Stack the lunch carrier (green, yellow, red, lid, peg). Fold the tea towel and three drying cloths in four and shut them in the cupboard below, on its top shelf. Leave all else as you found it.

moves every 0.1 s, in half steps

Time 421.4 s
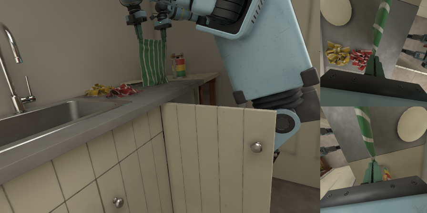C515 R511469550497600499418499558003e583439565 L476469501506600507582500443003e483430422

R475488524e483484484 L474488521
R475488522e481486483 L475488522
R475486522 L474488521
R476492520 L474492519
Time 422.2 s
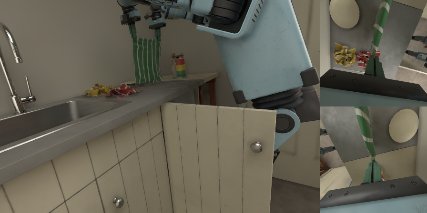C515 R502466557497600499418498558003e575437559 L467466509505600507582500443003e490431434

R499506502 L497506501
R502506501 L500506500
R502506501 L500506500
R500504500 L500504500
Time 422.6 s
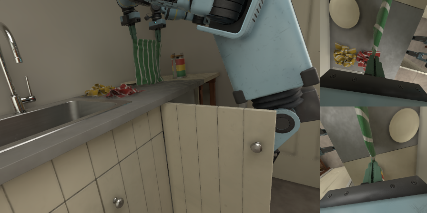C515 R502467558497600499419498558003e576438559 L467467509505600508582500443003e489432434

R500502500
R500502500
hold
hold
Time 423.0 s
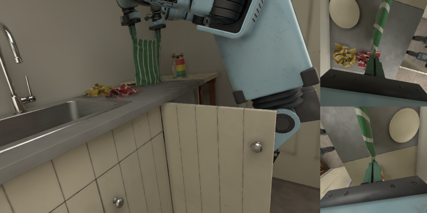C515 R502467558497600499419498558003e576438559 L467467509505600508582500443003e489432434

hold
hold
hold
hold
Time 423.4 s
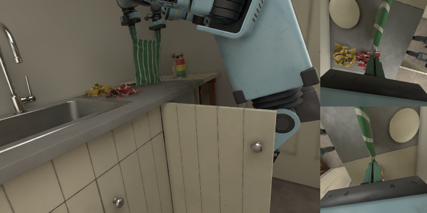C515 R502467557497600499419498558003e576438559 L467467509505600508582500443003e489432434

hold
hold
hold
hold
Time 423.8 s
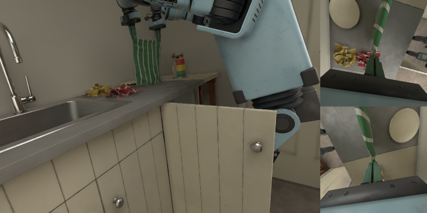C515 R502467557497600499419498558003e576438559 L467467509505600508582500443003e489432434

hold
hold
hold
hold
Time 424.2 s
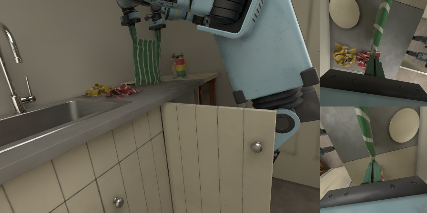C515 R502467557497600499419498558003e576438559 L467467509505600508582500443003e489432434

hold
hold
hold
hold
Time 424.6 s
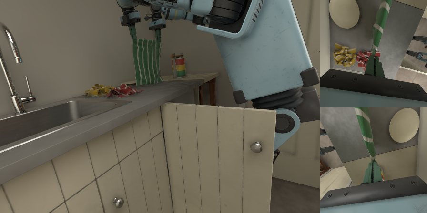C515 R502467557497600499418498558003e576438559 L467467509505600508582500443003e489432434

hold
hold
hold
hold
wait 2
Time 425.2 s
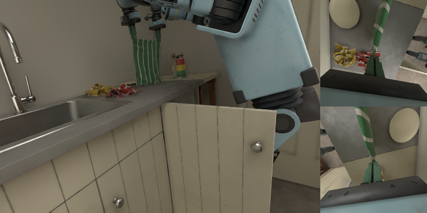C515 R502467557497600499418498558003e576438559 L467467509505600508582500443003e489432434

L501502498
R503502499 L502504496
R504508495 L502508494
R507512494 L505512493
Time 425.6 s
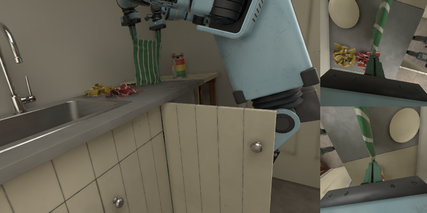C515 R502468557497600499419498558003e576438560 L467468508505600508582500443003e488432433

R509514495 L508514492
R512514492 L510512491
R514512488 L514510488
R516510487 L514510487
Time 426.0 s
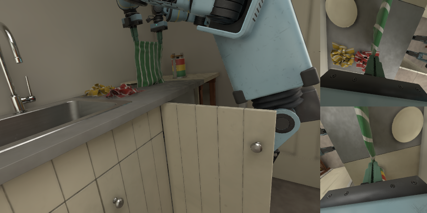C515 R504471555497600499418498558003e579440562 L470471506505600508582500443003e485433429

R517508486 L515508485e490494478
R520508484 L518508484e491492476
R520506484 L520506483
R519506486 L520506484
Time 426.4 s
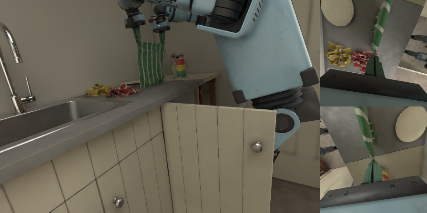C515 R508473552497600499419498558003e582441565 L474472503505600508582500443003e483432424

R519508486 L518508484
R520506484 L518506484
R518506484 L518506484
R518508484 L520506484
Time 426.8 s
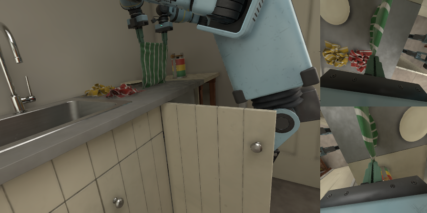C515 R512474549497600499419498558003e585442567 L477474500505600508582500443003e481432419

R520508484e517496507 L518506484
R520508484 L518506484
R520506484 L520508484
R520508484 L520508484e496494483
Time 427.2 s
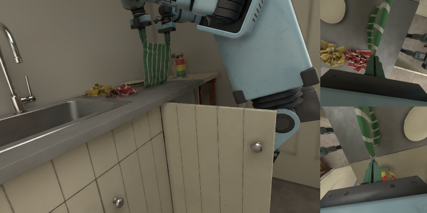C515 R517476545497600499419498558003e589442568 L482475496505600508582500443003e479433415

R520512484 L518512484e497492486
R519514486 L518512484e496498485
R519512486 L520514484
R520514484 L520514484
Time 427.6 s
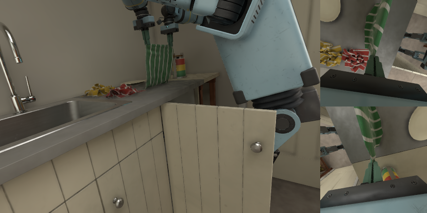C515 R520478542497600499419498558003e591443570 L486478493505600508582500443003e478432412

R520516484 L520516484498500499500
R520516484 L520516484
R520516484 L520516484
R520516484 L518516484
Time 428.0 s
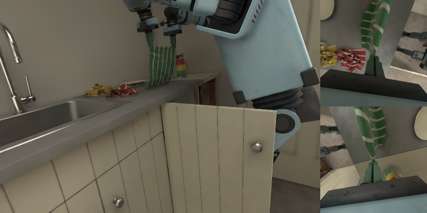C515 R525482538497600500419498558003e594445571 L491482490505600507582500443003e477433409

R519514486 L517514486
R515514489 L516514487
R510510491 L510510491
L504504495
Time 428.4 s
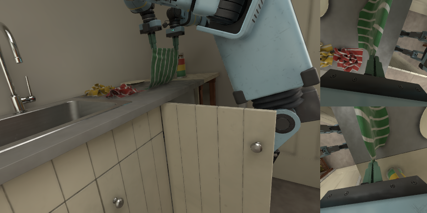C515 R528485536497600499419498558003e596446572 L494484487505600507582500443003e476434407

R503500499
hold
L500500500
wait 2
L501502498
R501498498 L503502499
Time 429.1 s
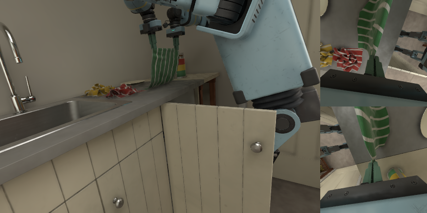C515 R529485536497600499419498558003e596446572 L494485487505600507582500443003e476434407

R504492495 L503502497
R505486493 L506502496
R505484493e502484496 L507504494
R506484492 L509506493
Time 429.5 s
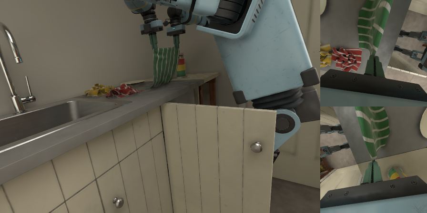C515 R530483534497600500419498558003e596445572 L495485486505600507582500443003e476434406

R508484491 L509506493
R508482491 L509506495
R508482492 L507504494
R506484492499500497500 L508506492
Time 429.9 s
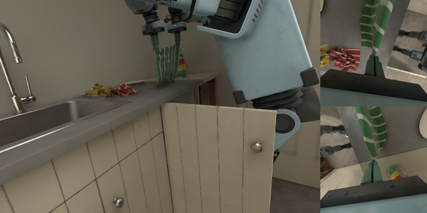C515 R531479532497600500419498558003e597442572 L497487485505600507582500443003e476434405

R506484492 L507506494
R505486493500500500500 L507504494
R504490495 L506502496
Le503492499
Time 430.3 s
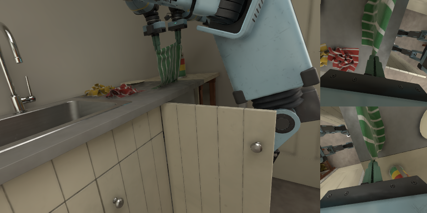C515 R532476531498600499418498558003e597441571 L499487483505600507582500443003e476435405

R500498500
hold
R500498500
hold
hold
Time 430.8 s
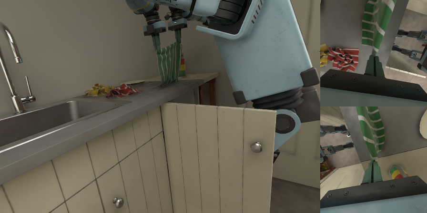C515 R533476531498600499418499558003e596441571 L499487483505600507582500443003e476434405

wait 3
R501500498 L501502498
R502502496 L502502496
R503504493 L502500490
R503504488 L504498486
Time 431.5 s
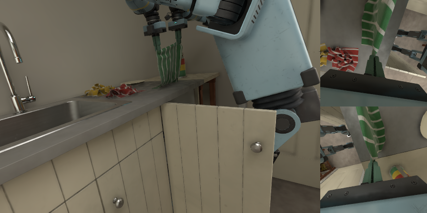C515 R533476530498600499419499558003e596441571 L499488482505600507582499443003e476434404

R504504484 L505500483
R505506483 L504500480
R505508483 L503500482
R507510483 L505502483
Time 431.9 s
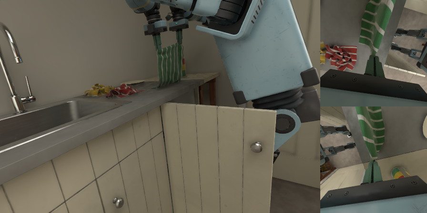C515 R534478526498600499418498558003e595441571 L500487479505600507582500443003e475434400

R508512486 L507504483
R509516489 L508504486
R509518489 L509506489
R511520489e506502502 L509508489
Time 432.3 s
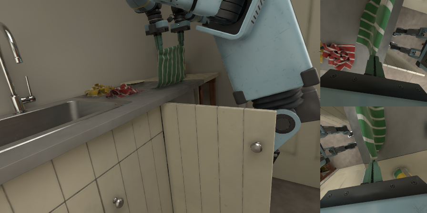C515 R536481524498600499419498558003e595443571 L502488476505600507582500443003e475434398

R511522489e506502502 L510508487
R511520489 L510508487
R511522489 L507508488
R508520491 L507506488
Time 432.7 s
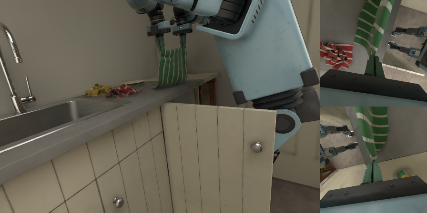C515 R538486521498600499418498558003e596444572 L504490473505600507582500443003e474435396

R508520491 L509506489
R508516491 L508506491
R507510494 L505504493
R503506497
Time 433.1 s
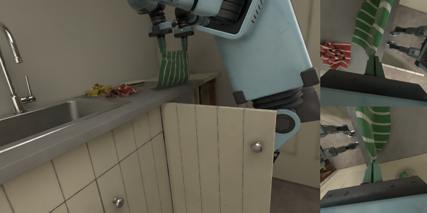C515 R540489519497600499419498558003e596445572 L506491471505600507582500443003e474435395

hold
hold
hold
hold
